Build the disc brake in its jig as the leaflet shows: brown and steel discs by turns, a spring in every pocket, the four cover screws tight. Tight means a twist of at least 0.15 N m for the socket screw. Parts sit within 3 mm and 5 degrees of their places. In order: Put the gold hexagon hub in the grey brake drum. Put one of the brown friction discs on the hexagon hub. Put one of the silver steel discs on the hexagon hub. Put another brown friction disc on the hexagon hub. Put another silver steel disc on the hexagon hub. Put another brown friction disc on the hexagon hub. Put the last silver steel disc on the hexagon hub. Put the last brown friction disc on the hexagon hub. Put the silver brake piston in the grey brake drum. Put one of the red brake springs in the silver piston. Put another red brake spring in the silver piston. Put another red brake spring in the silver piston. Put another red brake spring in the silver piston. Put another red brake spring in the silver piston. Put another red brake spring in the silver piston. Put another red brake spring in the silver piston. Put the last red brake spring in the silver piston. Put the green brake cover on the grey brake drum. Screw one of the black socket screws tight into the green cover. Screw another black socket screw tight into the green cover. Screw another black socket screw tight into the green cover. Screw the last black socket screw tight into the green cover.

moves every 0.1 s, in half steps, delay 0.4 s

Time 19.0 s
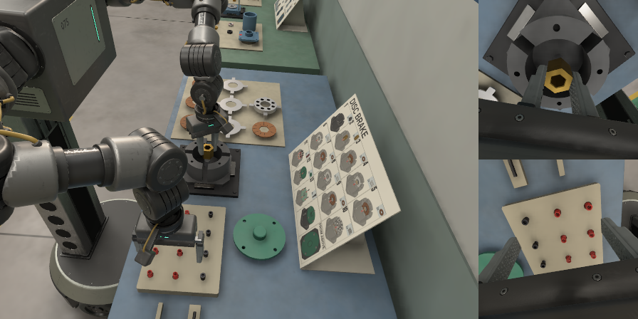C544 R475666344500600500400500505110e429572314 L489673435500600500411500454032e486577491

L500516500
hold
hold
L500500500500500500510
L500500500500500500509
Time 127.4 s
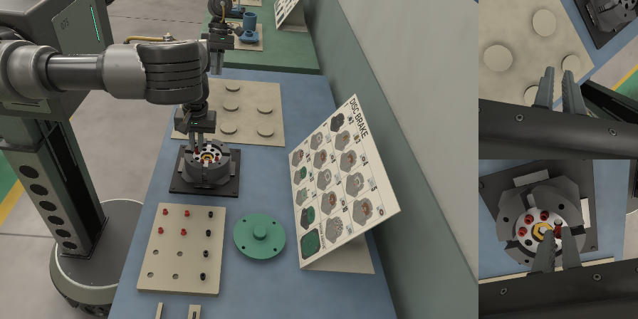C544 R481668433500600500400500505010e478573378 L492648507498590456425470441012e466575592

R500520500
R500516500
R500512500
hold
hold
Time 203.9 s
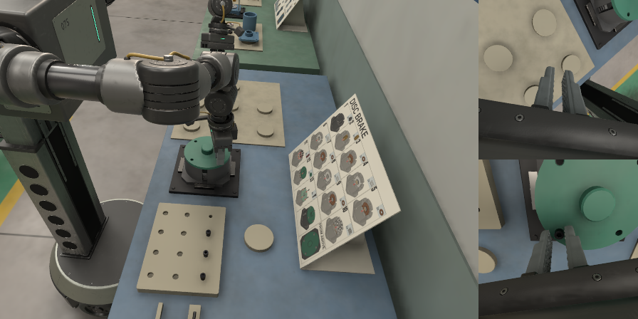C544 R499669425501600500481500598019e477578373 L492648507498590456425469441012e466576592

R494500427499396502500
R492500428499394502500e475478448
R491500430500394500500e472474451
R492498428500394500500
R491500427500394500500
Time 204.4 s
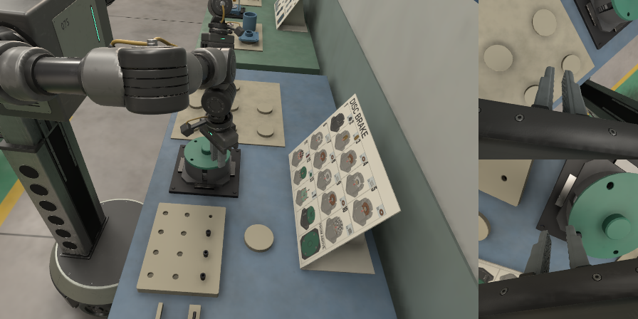C544 R498664414501600500433500574022e474569366 L492648507498590456425469441012e466576592

R492500428500392500500
R492500428500394500500
R494498429498394499500e468502450
R492500428498392499500e466508449
R492508428500394500500e468518450
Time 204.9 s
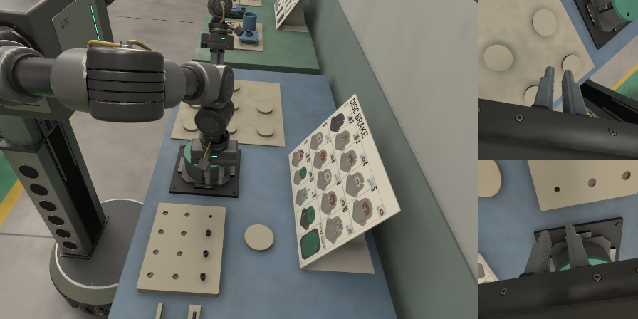C544 R495664396500600500400500491022e467564353 L492648508498590456425469441012e466575592

R493532434500404500500e474532455
R493558447500422500500e485556463
R497570468498452499500e499560482
R500562487498480499500
R501538498
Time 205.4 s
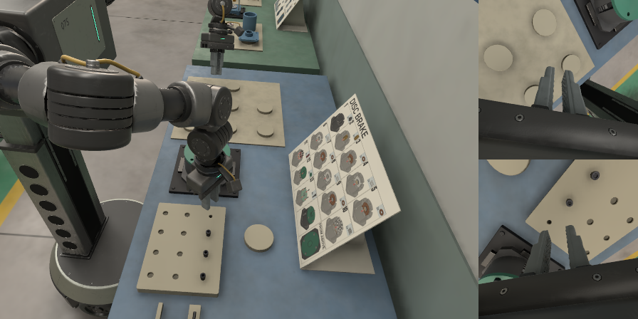C544 R494665378500600501446500416022e458565340 L492648508498590456425469441012e466576592

R499518502
R499504502500500500500
hold
hold
hold
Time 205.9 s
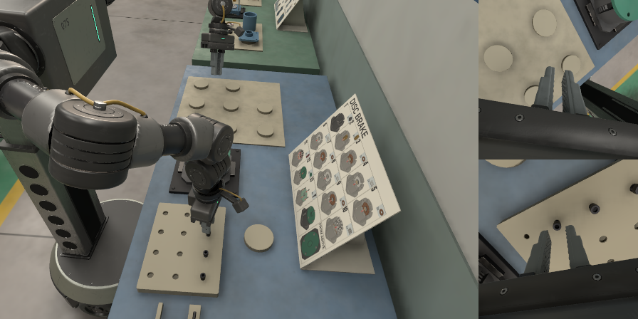C544 R493679373500600500473500404022e457576335 L492648508498590456425469441012e466575592

hold
hold
R499514502
R500530503
R499538502
R500532500
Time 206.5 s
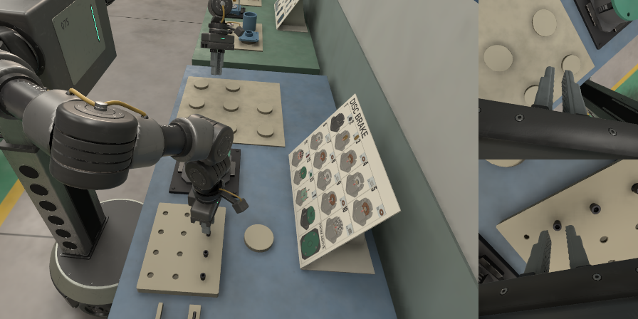C544 R493679373500600500473500404022e458577335 L492648508498590456425469441012e466575592

R500520500
R500510500
hold
hold
R499500502500500500478
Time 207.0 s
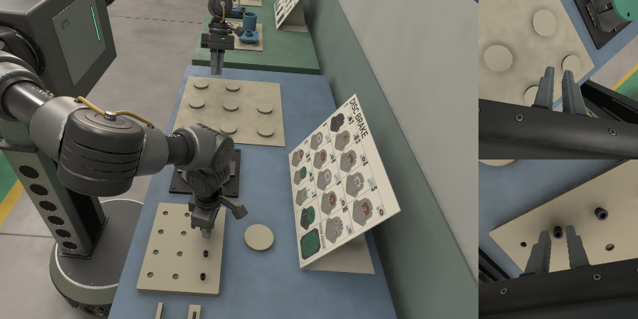C544 R493686373500600500473500404022e459581336 L492648507498590456425469441012e466575592

hold
hold
hold
hold
hold
R500472500
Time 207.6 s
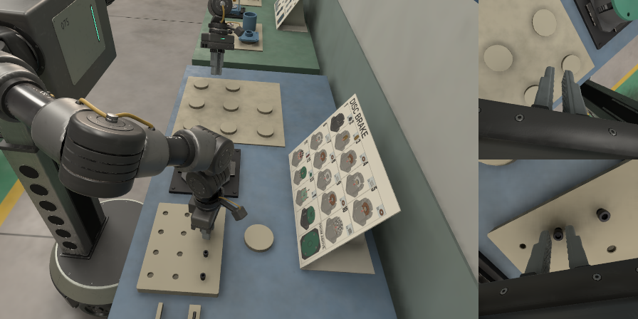C544 R493686373500600500473500404014e459582336 L492648508498590456425469441012e466575592

R500440500
R502406501
R496392505500496500500
R494392524500474500500e488424509
R490406548500448500500
R486440577499420502500
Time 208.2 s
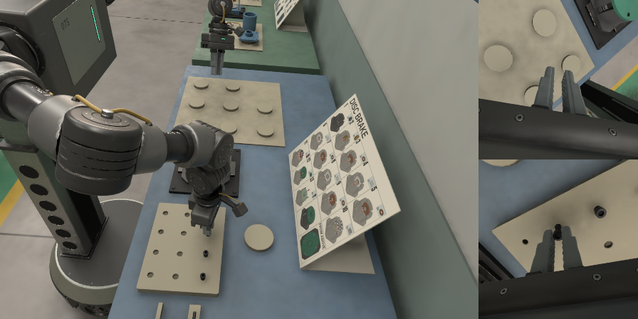C544 R493681373500600500473500404012e458578336 L493648507498590456425469441012e466575592

R481472597499400502500
R481494607499390502500e545478573
R480500608500388500500e544480577
R480500608502388501500e542484583
R478498607502388501500e538486585
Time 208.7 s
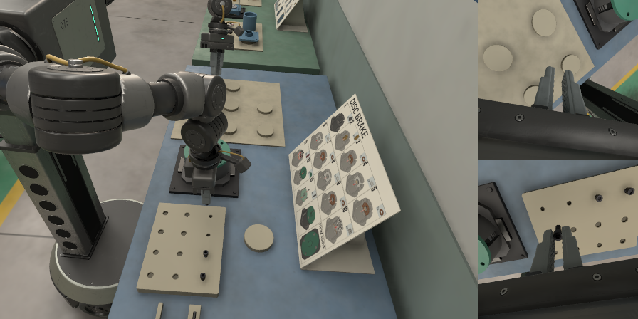C544 R491658382501600500505500400012e456562339 L492648507498590456425470441012e466575592

R480498608502388501500e535488588
R480500608500388500500e533490594
R480500608500386500500e528488600
R478500607500386500500e521488600
R479498605502390501500e514488599
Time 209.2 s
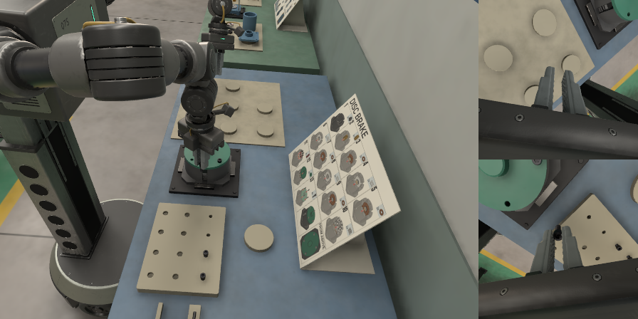C544 R486657409500600500585500448012e467557359 L492648508498590456425470441012e466576592

R480502598502398501500
R485514575501422498500
R492528547501450498500
R497526518500478500500
R500516503
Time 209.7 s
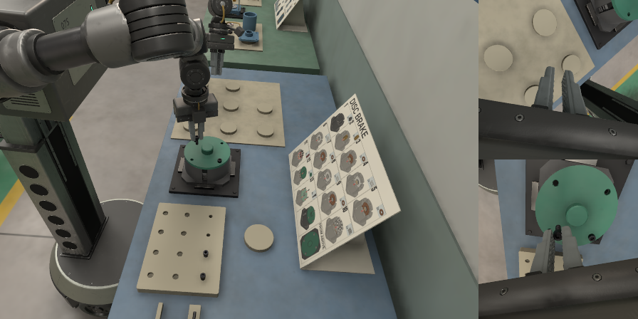C544 R481657436500600499591500542012e474555384 L492648508498590456425469441012e466576592

hold
hold
hold
R500514500
R500528500
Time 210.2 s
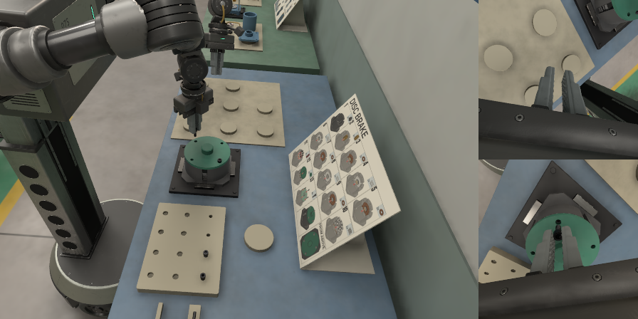C544 R479662447500600499567500574012e475557396 L492648508498590456425469441012e466576592

R500534500
R500528500
R498526499
R498522499
R498514499
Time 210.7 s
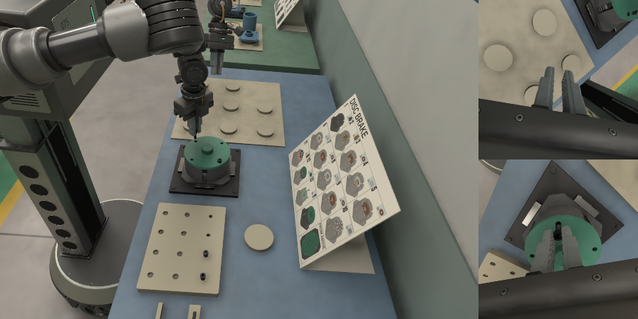C544 R479664447500600499568500574012e476560396 L492648508498590456425470441012e466576592

hold
hold
R500502500502548501500
R500502500502598501500
R500502500502626501500e505520491
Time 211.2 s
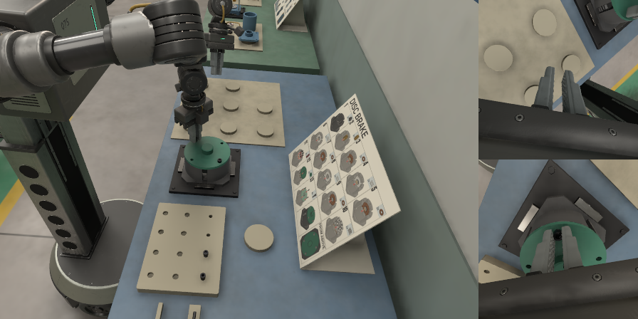C544 R479670447501600500568500574012e478564397 L492648508498590456425469441012e466576592

R500502500500630500500
R500502500500630500500
R500502500500632500500
R500502500500632500500
R500502500500630500500e504520488
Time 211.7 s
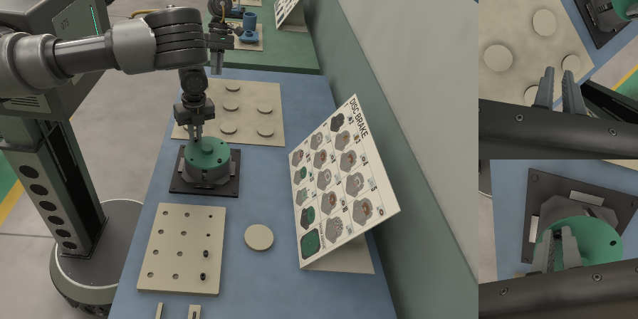C544 R479670446500600500596500529012e478567395 L492648508498590456425470441012e466575592

R500502500500628500500
R500502500500630500500
R500502500500630500500
R500502500500630500500e502512494
R500502500500628500500e499492504
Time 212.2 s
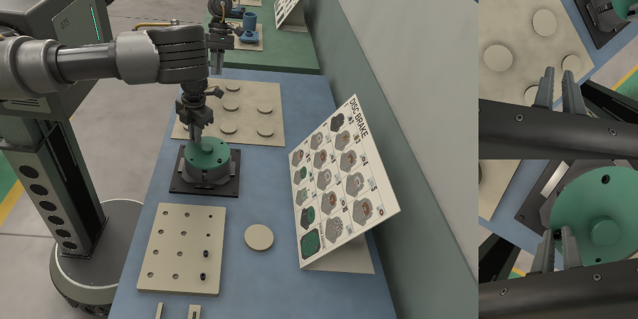C544 R479670447500600500568500427012e479572393 L492648508498590456425470441012e466575592

R500502500500630500500
R500502500500630500500e501506496
R500502500500630500500e500496500
R500502500500628500500
R500502500500630500500e501506496
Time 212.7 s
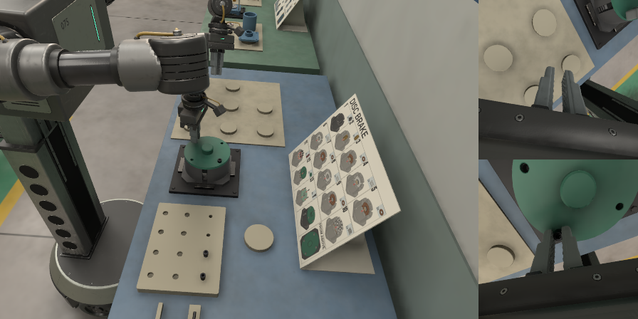C544 R479670447500600500464500407012e480575392 L492648508498590456425470441012e466575592

R498502499500628500500e500500500
R498502499500628500500e499494504
R498502499500628500500
R498502499500620500510
R498502499500578500507
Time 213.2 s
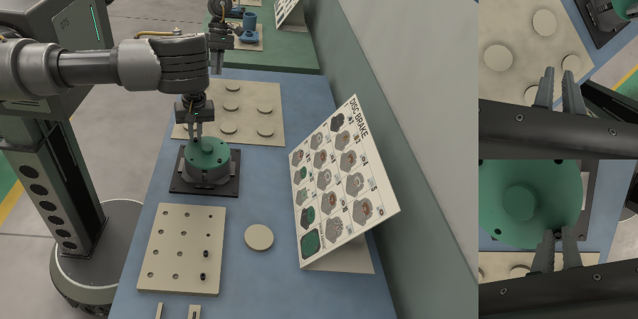C544 R479671447500600500400500492012e480576391 L492648508498590456425470441012e466576592

R498502499500534500500
R500500500
hold
hold
hold
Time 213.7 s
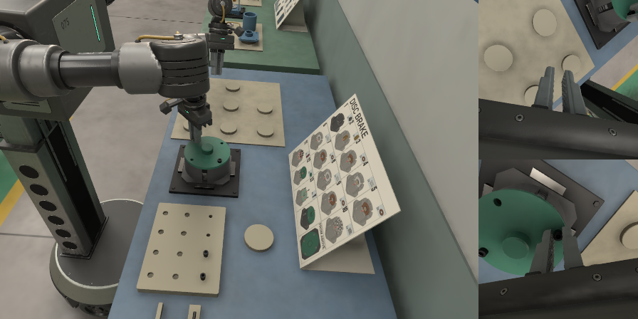C544 R479671447500600500439500579020e480578391 L492648508498590456425469441012e466575592

hold
hold
R500500500500452500500e499488504
R500500500500404500500
R500498500500378500500
R498498499500378500500e497476508
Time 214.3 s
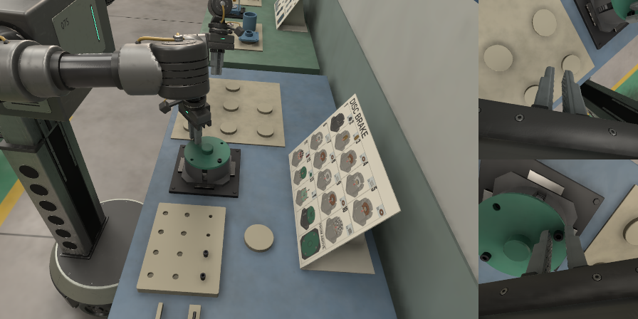C544 R479671447500600500441500581019e480578391 L492648508498590456425470441012e466575592

R498500499500376500500
R500500500500376500500
R500500500500376500500e496476512
R500500500500376500500
R500500500500376500500
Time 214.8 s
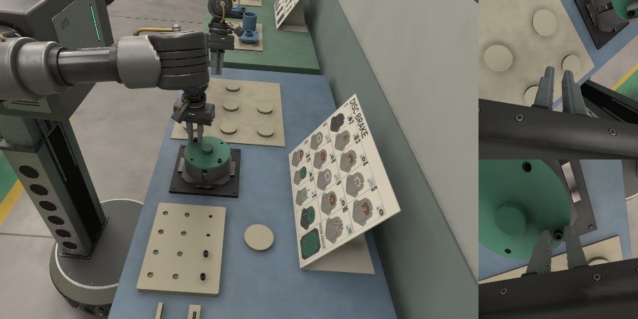C544 R479671446500600500401500511019e480574392 L492648508498590456425469441012e466575592

R500500500500376500500
R500498500501376498500e495478509
R498500499500378500500
R498500499500376500500
R500500500500376500500e494476511
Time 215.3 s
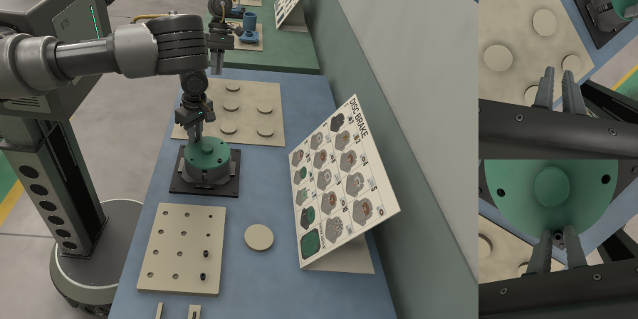C544 R479671447500600500443500418019e479569395 L492648508498590456425469441012e466576592

R500498500500378500500
R500498500500376500500
R500500500500378500500e494480511
R500500500500378500500
R500500500500378500500e492476517
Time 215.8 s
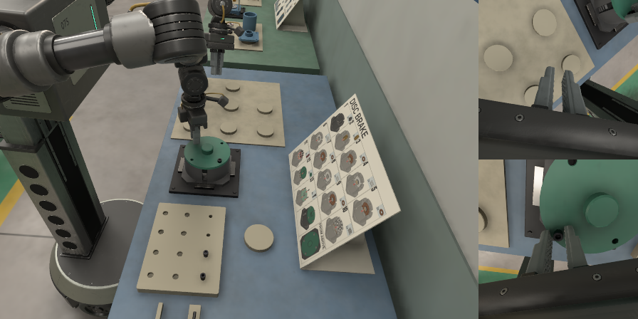C544 R479671446500600500545500411019e478564397 L492648508498590456425469441012e466575592

R498500499500376500500
R500498500500376500500e498492503
R500500500500376500500
R501500498500376500500
R500500497500376500500e501502496
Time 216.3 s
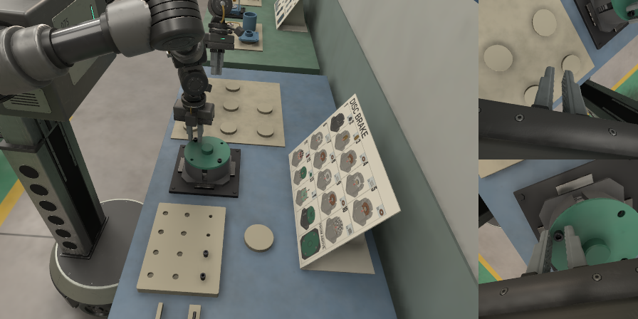C544 R479671447500600500600500496019e476559401 L492648508498590456425470441012e466575592

R499500502500378500500
R499500502500386500481
R501500498500424500500
hold
hold
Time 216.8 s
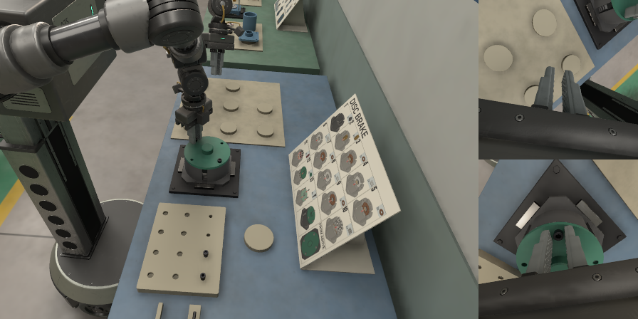C544 R479671447500600500551500586019e475557403 L492648508498590456425469441012e466575592

hold
hold
R498500499500548500500
R498500499500596500500
R498500499500622500500
R498500499500622500500
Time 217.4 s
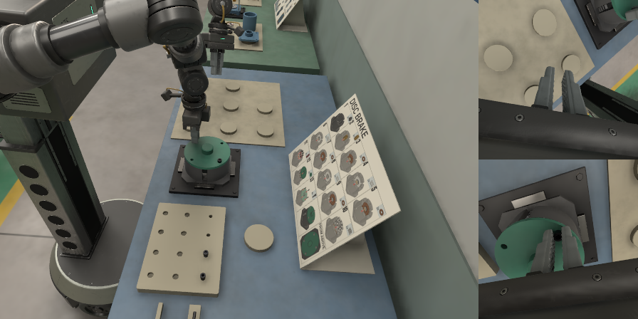C544 R479671447500600500510500600011e475556403 L492648508498590456425469441012e466575592

R500500500500624500500
R500500500502624501500e505518486
R500500500502626501500
R500500500500624500500
R500500500500624500500
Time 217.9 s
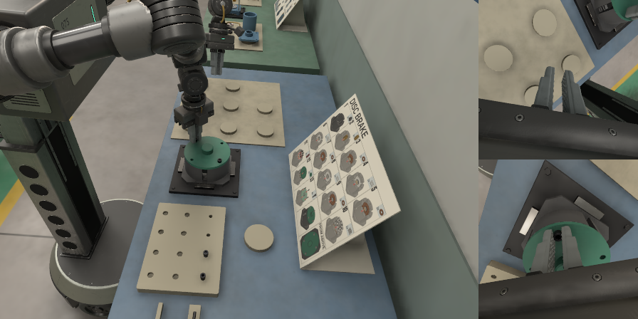C544 R479671447500600500580500560011e477560400 L492648508498590456425469441012e466575592

R500500500500622500500
R500500500500624500500e504518488
R500500500500624500500
R500500500500624500500
R500500500500624500500
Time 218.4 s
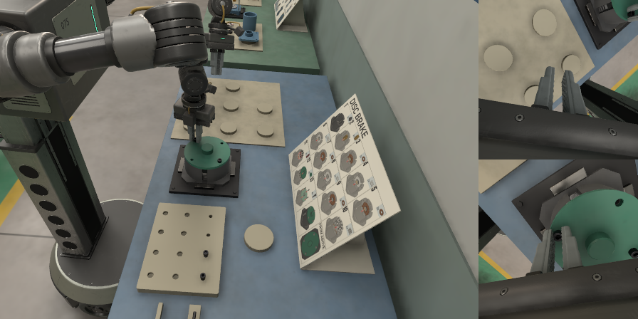C544 R479671447500600500590500457011e478565396 L492648508498590456425469441012e466575592

R500500500500622500500e503516492
R500500500500624500500
R500500500500626500500
R500500500500626500500
R500500500500624500500e502516494
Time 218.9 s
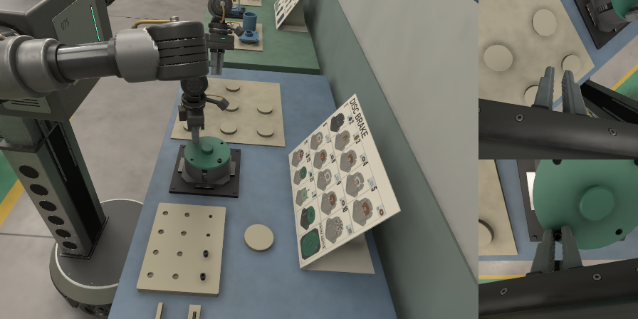C544 R479671447500600500506500400011e479571394 L492648508498590456425469441012e466576592

R500500500500624500500
R500500500500624500500e500496500
R500500500500624500500e499490502
R500500500500624500500
R500500500500622500500e500502500
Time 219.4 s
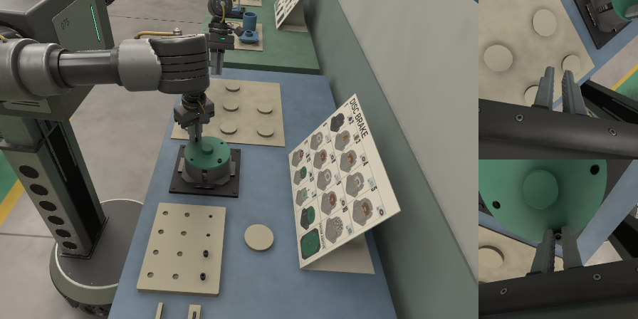C544 R479671447500600500415500448011e480576392 L492648508498590456425469441012e466575592

R500500500500624500500e500494500
R500500500500618500510
R500500500500578500508
R498500499500532500500
hold
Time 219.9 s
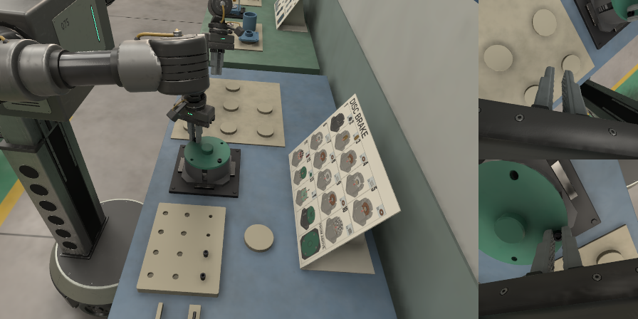C544 R479671447500600500413500549011e480576391 L492648508498590456425469441012e466576592

hold
hold
R500500500500450500500
R500500500500402500500e498480506
R500498500500374500500
R500498500500370500500
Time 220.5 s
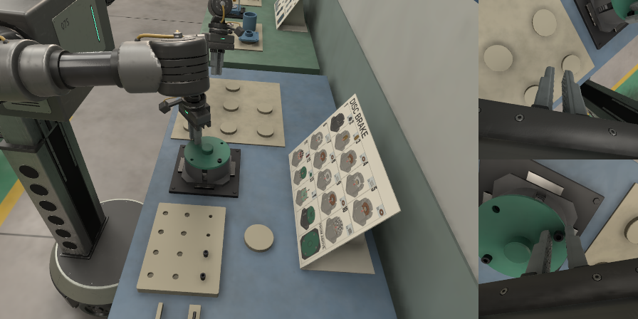C544 R479671446500600500443500582019e480577391 L492648508498590456425469441012e466576592

R500498500500370500500e497476508
R500500500500372500500
R500500500500372500500
R500500500500372500500e496476512
R498500499500372500500
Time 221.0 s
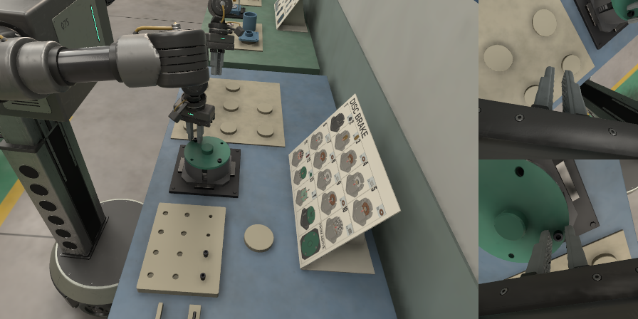C544 R479671447500600500402500520019e480573393 L492648508498590456425469441012e466576592

R500500500500370500500
R497500500500370500500e495478514
R500498500501370498500
R500498500500372500500
R500500500500372500500e493478515
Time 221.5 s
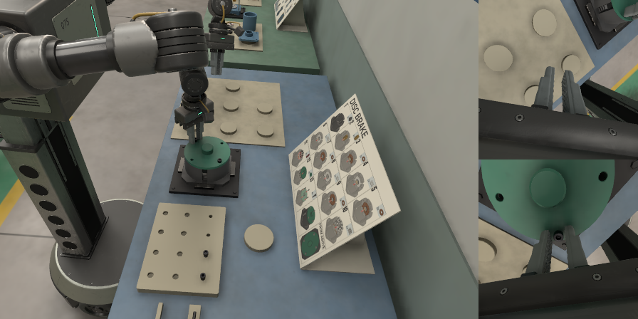C544 R479671446500600500438500422019e479567395 L492648508498590456425469441012e466575592

R500500500500372500500
R500500497500372500500
R500498500500372500500e492476517
R500500500500370500500
R500500500500372500500e497490508
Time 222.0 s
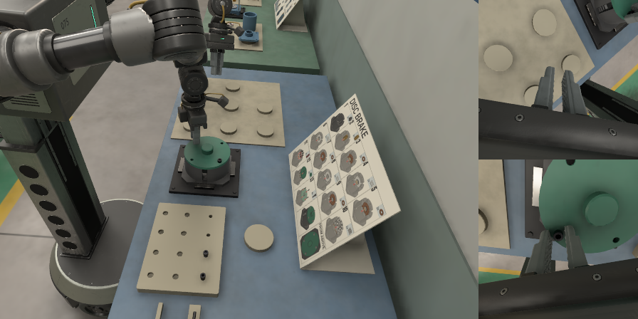C544 R479671447500600500543500410019e477562399 L492648508498590456425470441012e466575592

R500500500500372500500
R500500500500372500500e499498502
R501500498500370500500e502504494
R500500500500372500500
R498500499500382500481
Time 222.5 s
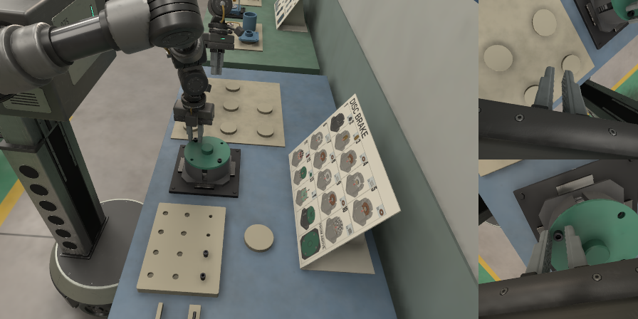C544 R479671447500600500600500498019e476557403 L492648508498590456425470441012e466575592

R498500499500422500500
R499498502500466500500
hold
hold
hold
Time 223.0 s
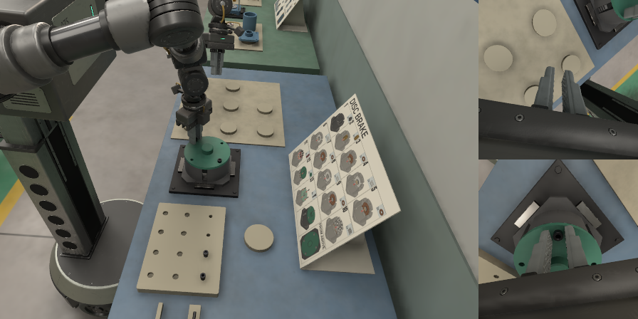C544 R479671446500600500548500588019e475557403 L492648507498590456425470441012e466575592

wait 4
R500496500
hold
hold
R500496500500548500500
R500496500500598500500
R500496500500626500500
R500496500500626500500
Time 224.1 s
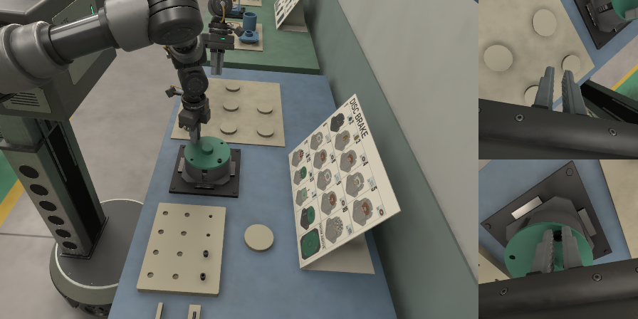C544 R479671447500600500534500594012e475556403 L492648508498590456425469441012e466575592

R500496500500628500500e505516486
R500496500500628500500
R500496500500628500500
R500496500500628500500e505518484
R500496500500628500500
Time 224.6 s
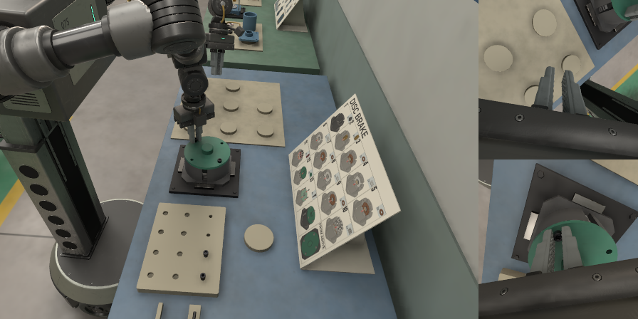C544 R479671447500600500589500545012e477561400 L492648508498590456425469441012e466575592

R500496500500628500500
R500496500500628500500e504518488
R500496500501628498500
R500496500501628498500
R500496500500628500500e503518490
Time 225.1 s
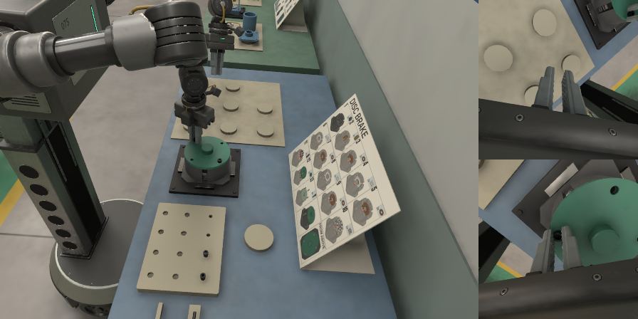C544 R479671447500600500580500440012e478566397 L492648508498590456425469441012e466576592

R500496500500628500500
R500496500500628500500
R500496500500628500500e503516490
R500496500500630500500
R500496500500628500500
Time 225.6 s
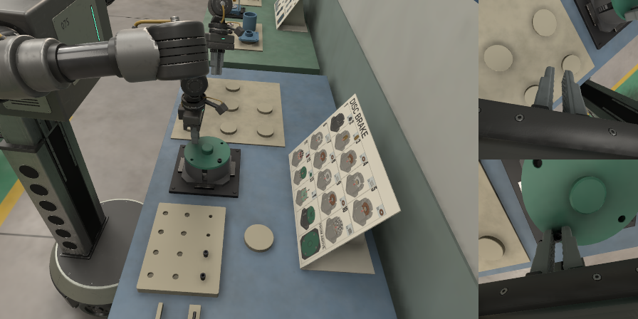C544 R479671447500600500482500402012e479571394 L492648508498590456425469441012e466575592

R500496500500628500500e500502497
R500496500500628500500e498490506
R500496500500628500500
R500496500500628500500e501510496
R500496500500620500510e500504500
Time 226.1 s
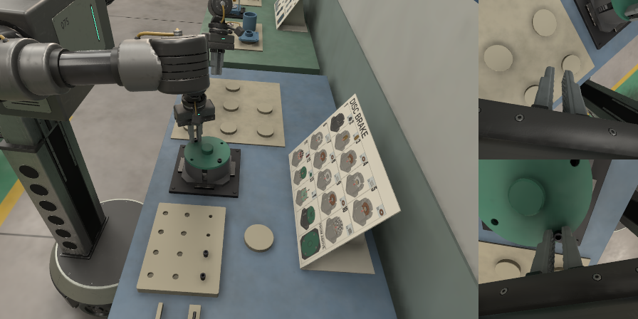C544 R479671447500600500404500473012e480577391 L492648508498590456425469441012e466575592

R500496500500580500507
hold
hold
hold
R498502499500500500500
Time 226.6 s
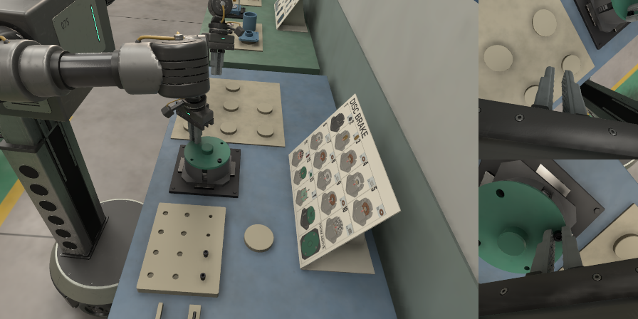C544 R479671447500600500431500573012e480578391 L492648507498590456425469441012e466575592

hold
hold
hold
hold
R500500500
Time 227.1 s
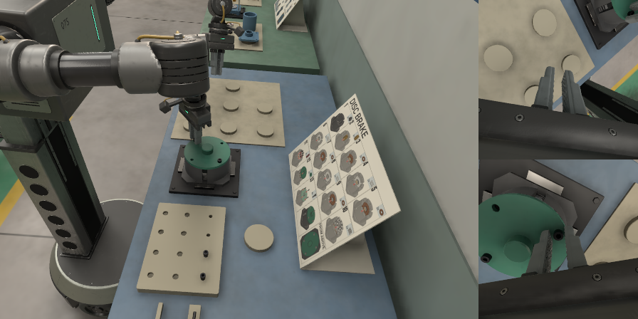C544 R479671447500600500443500582019e480577391 L492648508498590456425469441012e466575592

hold
R500502500
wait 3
R498498499500450500500e498484506
R498498499500402500500
R500498500500374500500
R500500500500374500500
R500500500500372500500e497476510
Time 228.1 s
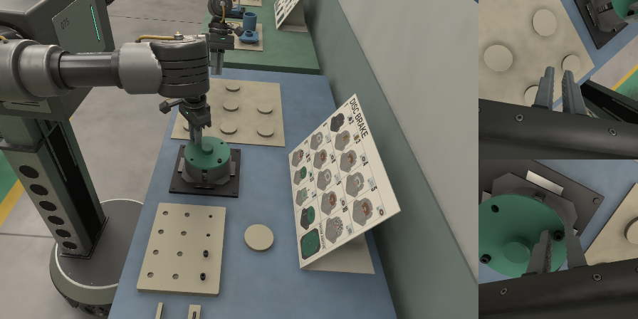C544 R479671447500600500443500582019e480578391 L492648508498590456425469441012e466575592

R500500500500372500500
R500500500500372500500
R500498500501372498500e495478509
R500498500501372498500
R498500499500372500500
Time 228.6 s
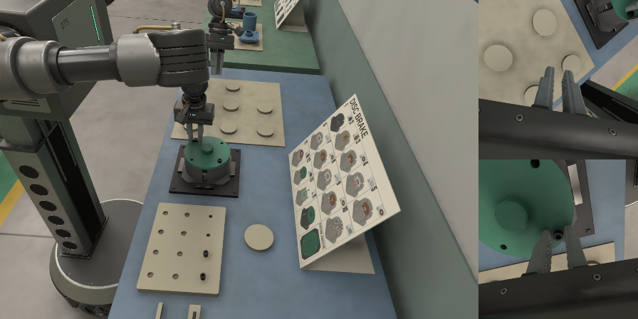C544 R479671447500600500400500498019e479573393 L492648508498590456425469441012e466575592

R498500499500372500500e493476515
R500500500500372500500
R500498500500372500500
R500500500500372500500
R500500500500374500500e493476515
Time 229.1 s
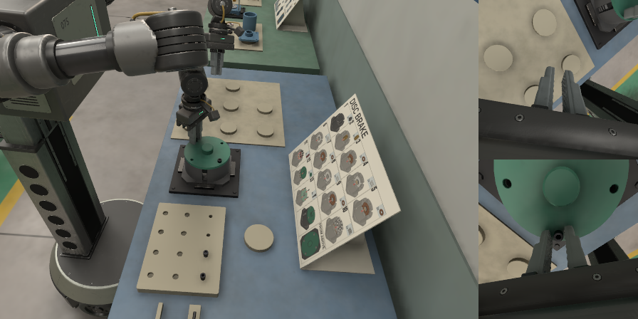C544 R479671447500600500457500410019e479567396 L492648508498590456425469441012e466575592

R500500500500372500500
R500498500500370500500
R498500499500370500500e492478517
R500500500500372500500e495484509
R500498500500372500500e499496502
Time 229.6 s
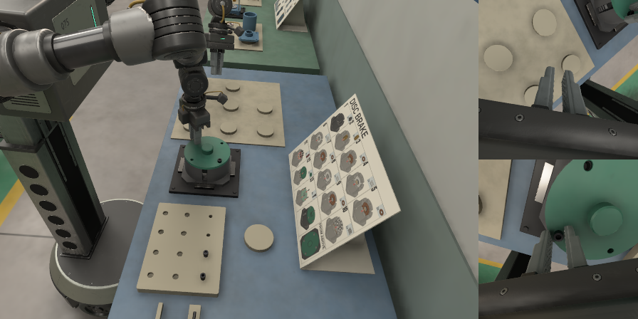C544 R479672447500600500561500421019e477562399 L492648508498590456425469441012e466576592

R500500500500374500500
R500500497500372500500e501502496
R500500500500370500500
R500500500500380500481
R500500500500420500500
